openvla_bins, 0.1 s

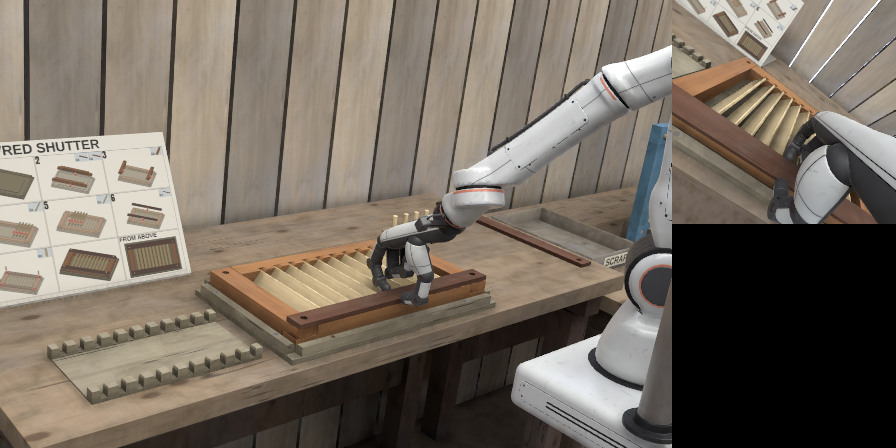R 114 144 1667, -12 94 31, -64 -31 70, 18, tips 23 39 155, 24 94 156, 9 64 89, -14 61 80, -31 60 73. Base. Camera 725, 11 -94 -33

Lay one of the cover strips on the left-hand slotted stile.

128 128 129 128 128 128 6 128 128 128 128 128 128 128 128 128 128 128 128 128 128 128 128 128 128
